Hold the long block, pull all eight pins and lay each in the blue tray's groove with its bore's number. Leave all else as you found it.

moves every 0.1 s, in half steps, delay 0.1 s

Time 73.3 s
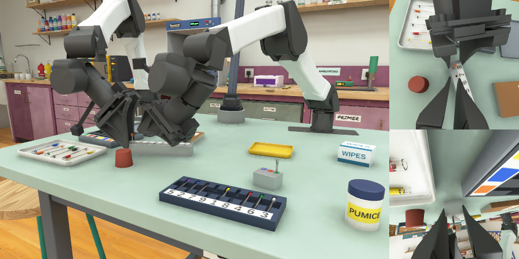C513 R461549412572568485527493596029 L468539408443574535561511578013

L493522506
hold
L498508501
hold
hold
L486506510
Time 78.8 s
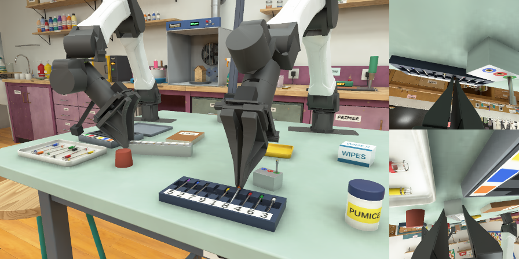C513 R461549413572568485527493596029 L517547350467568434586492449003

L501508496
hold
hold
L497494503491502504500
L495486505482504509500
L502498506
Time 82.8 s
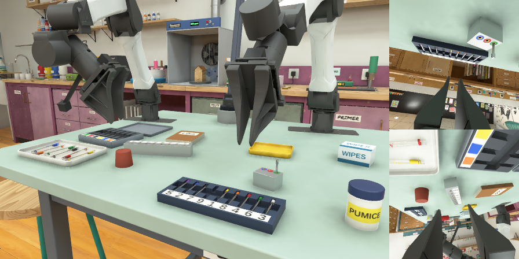C513 R454533414573567485527493596048 L520531358463559429585491448017

hold
hold
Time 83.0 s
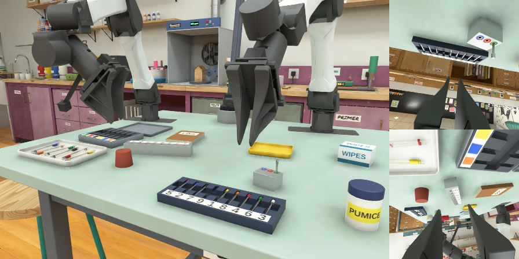C513 R454533414573567485527493596048 L520531358463559429585491448017

done
